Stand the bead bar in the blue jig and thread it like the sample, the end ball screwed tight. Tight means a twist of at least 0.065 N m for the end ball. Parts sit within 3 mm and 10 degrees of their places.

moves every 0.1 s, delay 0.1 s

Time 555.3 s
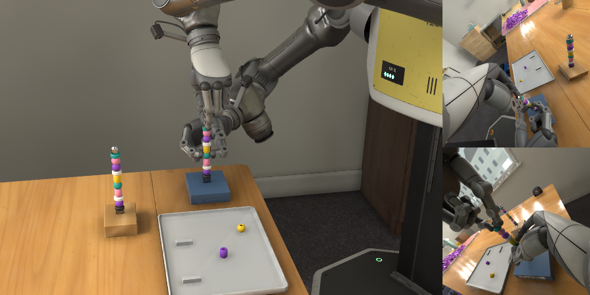C525 R493632527513528405401500487003t517537622i519563623m507549567r489546560e524636663 L493612528500600500466500594000t517461634i518438635m507453572r489456563e549536504

Rt497507498 L502499500500506500500t503470487m500500497r500499498
Rt497507498 L501499500500509500500t503470487m500499497
Rt497507498 L501498500500510500500t503471487r500498499
Rt497507497 L501498500500511500500t503471487
Rt497507497 L501499500500511500500t504471487
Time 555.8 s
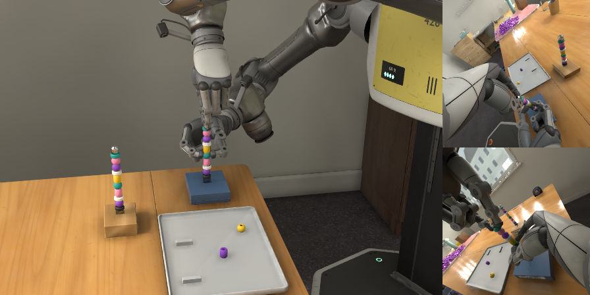C525 R493632527513528405401500487003t517537622i519563623m507549567r489546560e524636663 L493612528500600500481500598000t517461634i517438635m507452568r489453560e550533502

Rt497507497 L502499500500510501500t504471487
Rt497506498 L502498499500510501500t503478491i504522490
Rt497506498 L501498500500511500500t501486495i502514495m500499499r499500499
Rt497506498 L501499500500511500500t501488496i502513496
Rt497507498 L501499500500510500500t501487496
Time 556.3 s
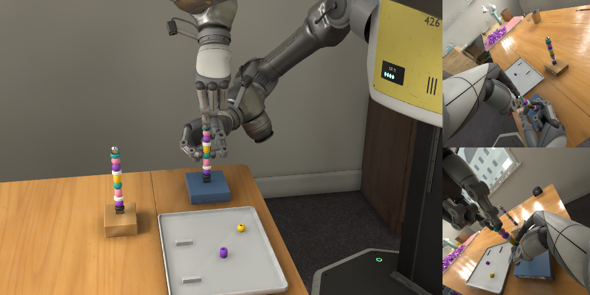C525 R493632527513528405401500487003t517537622i519563623m507549567r489546560e524636663 L493612528499600500500500600002t517461634i517437635m507451567r489453559e552530500

Rt497507498 L502498499500509500500t501487496i502514495m500501500r500500501
Rt497507498 L502499499500508500500t501486495
Rt497507498 L501499500501505500500t502485495i503515494
Rt497507498 L501499500t502485495i503516494
Rt497507498 Lt502483494i503518493
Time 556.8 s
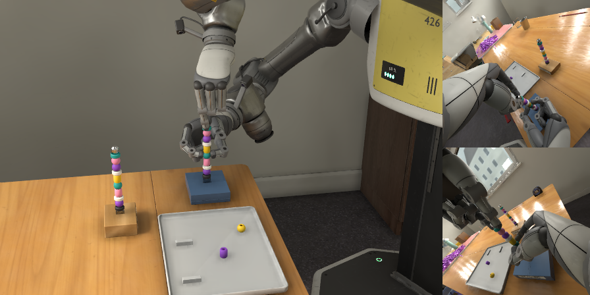C525 R493632527513528405401500487003t517537622i519563623m507549567r489546560e524636663 L493612528500600500511500599001t517461634i517437635m507452567r489453560e552529498

Rt497507498 Lt502482494
Rt497507498 Lt502482493i503519492
Rt497507498 L501499500500501500500t502481493
Rt497507498 L501499499500503500500t502480493i504520492
Rt497507498 L502499499500506501500t502480492
Rt497507497 L502498500500508501500t502479492i504521491
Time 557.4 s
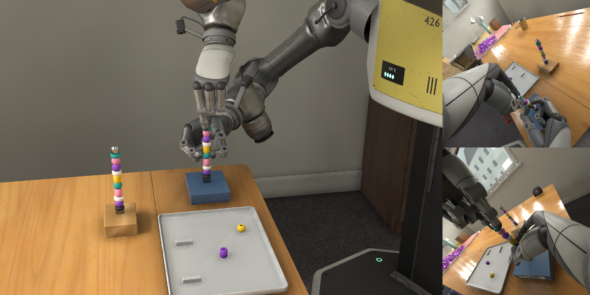C525 R493632527513528405401500487003t517537622i519563623m507549567r489546560e524636663 L493612528500600500514500599001t517461634i518437635m507452567r489453560e553529497

Rt497507497 L502499500500510500500t502478492
Rt497507498 L501499500500510500500t503478491i502522490
Rt497507498 L501499500500510500500t503477491i502523490
Rt497507498 L501499500500511500500t503476490i501525488
Rt497507497 L502498500500511500500t503475489i500525488
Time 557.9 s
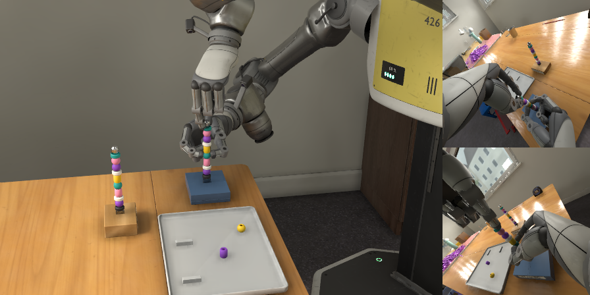C525 R493632527513528405401500487003t517536622i519563623m507549567r489546560e524636663 L493612528499600500530500595000t517461634i520438635m507452567r489453560e554527495

Rt497507497 L502498500500510500500t503481493i501518492r500500499
Rt497507497 L501499500500509500500t502488496i500512496
Rt497507498i501495498 L501499499500507500500
Rt497507498 L501499499500504500500
Rt497507498 Li502513495r500500501
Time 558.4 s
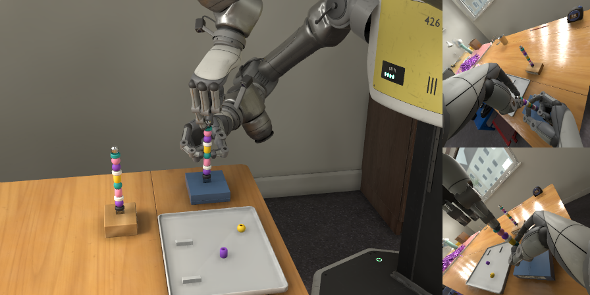C525 R493632527513528405401500487004t517536622i519563623m507549567r489546560e524636663 L493612528500600500545500589001t517461634i517437635m507452567r489453559e556525492

Rt498507497 L502499500
Rt498507497
Rt498507497
Rt498507498 Lt502488496
Rt498507498 Lt501494498i501506498
Rt498507498 L501499500501499500500t500501500i500499500
Rt498508498 L501499500501497500500
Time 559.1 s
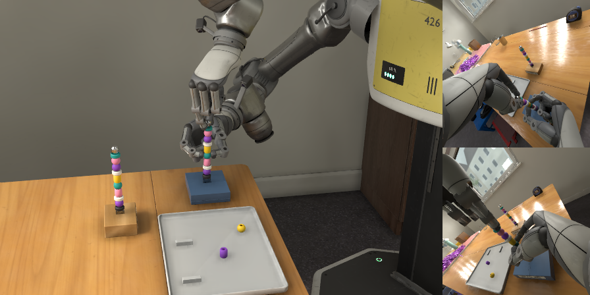C525 R493632527513528405401500487004t517536622i519563623m507549567r489546560e524636663 L493612528500600500545500589001t517461634i517437635m507452567r489453560e556525491

Rt498507498 L501499499500496501500
Rt498507498 L501499500500495501500t500501500i500499500
Rt498507497 L502499500500494500500
Rt498507498 L502499500500493500500t499504500i499496500
Rt498507498 L501499499500492500500t499503500
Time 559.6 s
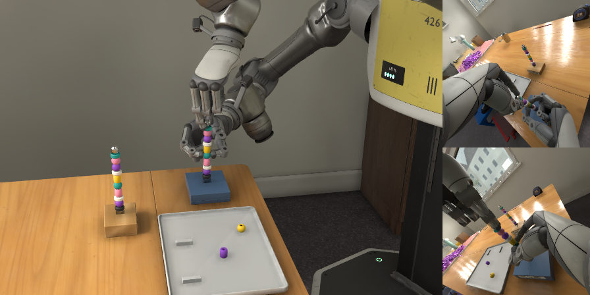C525 R493632527513528405401500487004t517536622i519563623m507549567r489546560e524636663 L493612528499600500537500593005t516464634i517434635m507452567r489453560e555526493

Rt498507498 L501499500500492500500i500498500m500500502r500501502
Rt498507498 L501499499500492500500t500502500i500499500m500503504r500502505
Rt498507498 L501499500500492500500m500500506r500501506
Rt498507498 L502499500500492500500m500502506r500501506
Rt497507498 L502499500500493500500m500500508r501501505
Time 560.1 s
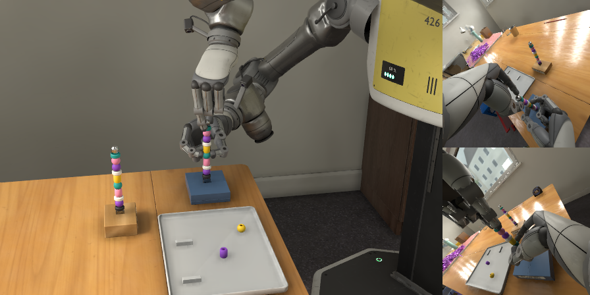C525 R493632527513528405401500487003t517537622i519563624m507549567r489546560e524636663 L493612528500600500524500597009t516467634i517431635m507453572r489454566e553527496

Rt497507498 L501499499500493500500r501502504
Rt497507498 L501499500500494500500m500499504r500501503
Rt497507498 L501499500500494500500m500499502r500501502
Rt497507498 Lm499499502
Rt497507498
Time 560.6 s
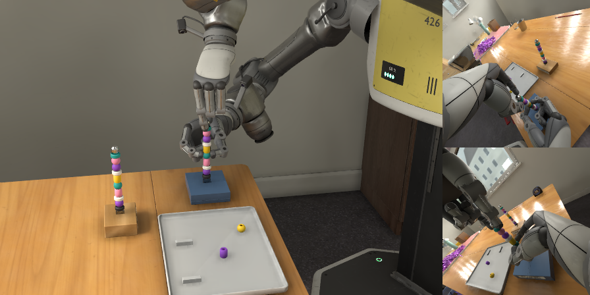C525 R493632527513528405401500487003t517537622i519563624m507549567r489546560e524636663 L493612528500600500512500599010t516468634i517431635m507453579r489456571e553529497

Rt497507497
Rt497507497
Rt497507498
Rt497506498
Rt497506498 L501499499
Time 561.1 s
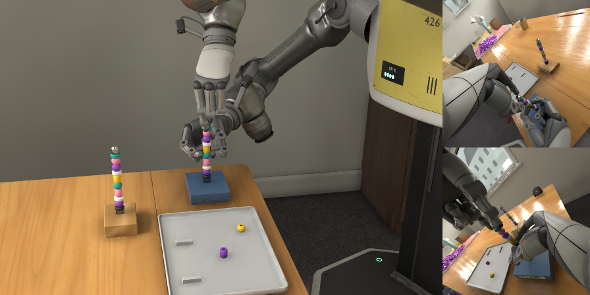C525 R493632527513528405401500487003t517537622i519564624m507549567r489546560e524636663 L493612528500600500512500599010t516468634i517431635m506453580r489457571e553529497

Rt497507498 L501499498
Rt497507498
Rt497507498
Rt497507498
Rt497507498 Lt500501500
Rt497507498 Lt500498500i500503500
Rt497507497 Lt500496500i500504500
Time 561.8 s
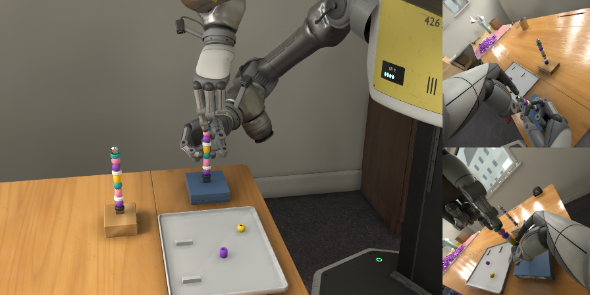C525 R493632527513528405401500487003t517537622i519564624m507549567r489546560e524636663 L493612528500600500512500599010t516468634i517431635m506453580r489457571e553529497

Rt497507497 Li500505500
Rt497507498 Lt500497500i500505500
Rt497506498 Lt500497500i500505500
Rt497506498 Lt500501500i501505500
Rt497506498 Lt500494498i501507497
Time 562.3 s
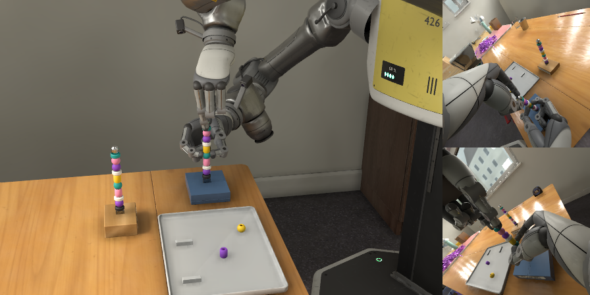C525 R493632527513528405401500487003t517537622i519564624m507549567r489546560e524636663 L493612528500600500512500599004t516464634i517437636m506453580r489457571e553529497

Rt497506498 Lt502482494i503518493m501500497r500500497
Rt497506498 Lt503470487i505526486
Rt497506498 Lt504468486i506528486m500500496r500500497
Rt497506498 Lt504469487m500500497r500500497
Rt497506498 Lt503470487m500500497r500500497
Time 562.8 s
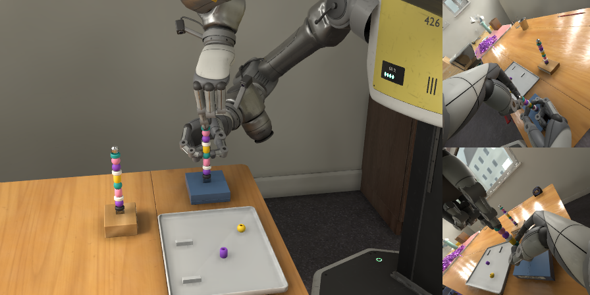C525 R493632527513528405401500487003t517537622i519564624m507549567r489546560e524636663 L493612528500600500512500599000t517462633i517439635m507453577r489457568e553529497

Rt497506498 Lt503470487m500500497r500500497
Rt497506498 Lt503470487m500500497r500500497
Rt497506498 Lt503470487m500500497r500499497
Rt497506498 Lt503470487m500500497r500499497
Rt497506498 Lt503470487m500500497
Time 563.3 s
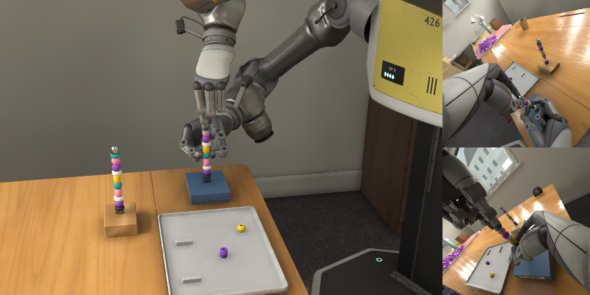C525 R493632527513528405401500487003t517537622i519564624m507549567r489546560e524636663 L493612528500600500512500599000t516462634i517439635m507452572r489456563e553529497

Rt497506498 Lt503470486m500500497r500499498
Rt497506498 Lt503470486m500500497
Rt497506498 Lt503470487m500499498r500499499
Rt497506498 Lt503471487r500498499
Rt497506498 Lt503471487
Rt497506498 Lt503470487
Rt497506498 L501499500500501500500t503470487
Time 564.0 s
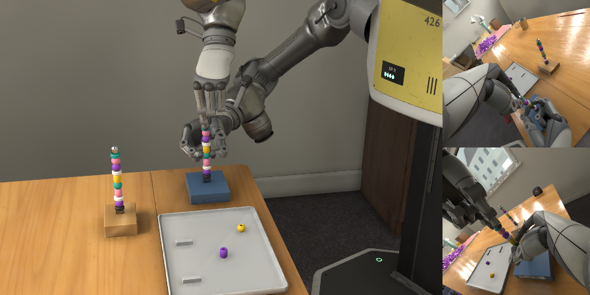C525 R493632527513528405401500487003t517537622i519564624m507549567r489546560e524636663 L493612528500600500512500599001t517462633i517439635m507451568r489453560e553529497

Rt497506498 L501499500500503500500t503470487
Rt497506498 L501499500500506501500t503471487
Rt497506498 L502499500500509501500t503471487
Rt497506498 L502499500500511500500t503471487
Rt497506498 L501499500500511500500t503470487
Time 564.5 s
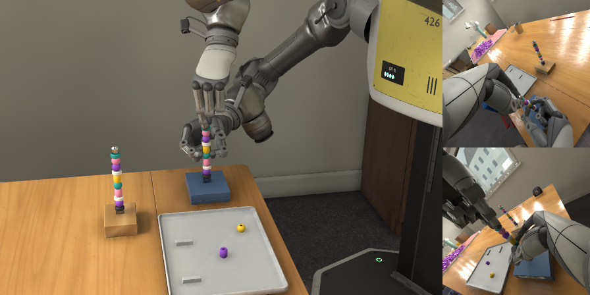C525 R493632527513528405401500487003t517537622i519564624m507549567r489546560e524636663 L493612528499600500522500598001t517462633i517439635m507451568r489453560e553528496

Rt497506498 L501499499500510500500t503471487
Rt497506498 L501499500500510500500t502478492i504521491m500500499
Rt497504499i501492497 L501498500500511500500t500491497i501509497r499500499
Rt497503499 L501498500500511501500t500491497i502509497e504495495
Rt497503499 L501498499501510501500t499505503i499493503m500502513r500504511
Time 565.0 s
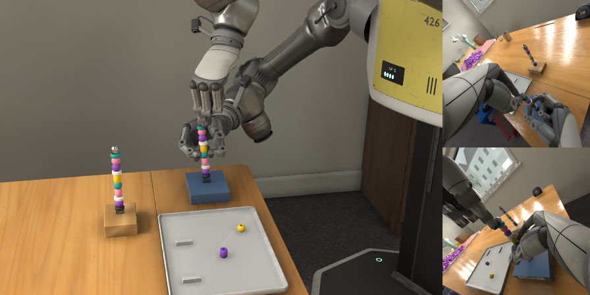C525 R492632528513528405401500487002t518539621i519566624m507549567r489546560e524636663 L493612528500600500540500592000t518455632i519446633m507451567r489453560e555526493

Rt497503499 L501499499500510500500t499502503i499496503
Rt497503499 L501499500500509500500t500501502i499498502
Rt497504499i502491497 L501500500500507500500t500499500i500501500
Rt497504499i502492497 L501500500500504500500t501489496i502511495m500500498r500499499
Rt497504499 Lt501486494i502513494m500500496r500500497
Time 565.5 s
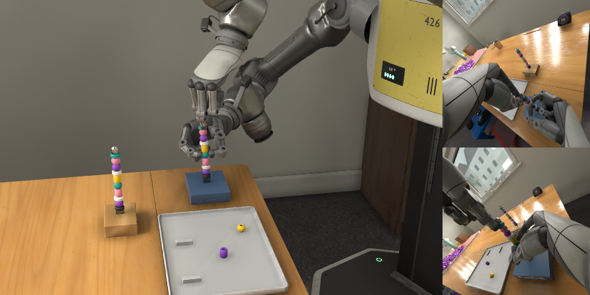C525 R492632528513528405401500487003t518538621i519565624m507549567r489546560e524636663 L493612528500600500554500584000t517458635i518442636m507453580r489457571e557524490

Rt497504499 L501499500t501485494i502514494
Rt497504499 Lt502482493i503517493m500500497r500500497
Rt497504499 Lt502479492i504520491m500500497r500500497
Rt497504499 Lt501483493i503515493r500500498
Rt497504499 Lt500497498i500501498m500500502r500500502
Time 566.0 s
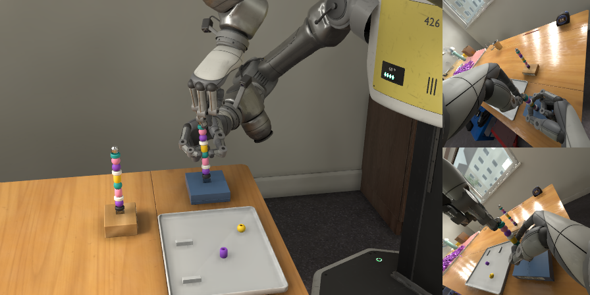C525 R492632528513528405401500487003t518538621i519565624m507549567r489546560e524636663 L493612528500600500554500584000t518455634i519445635m507453574r489457566e557524489

Rt497504499 Lt498512500i498487500m500500505r500500505
Rt497504499 Lt497516501i496483501m499500506r500500505
Rt497504499i501492496 Lt497515501i497484501
Rt497505498 Lt499509501i499492501
Rt497506498 Lt500503500
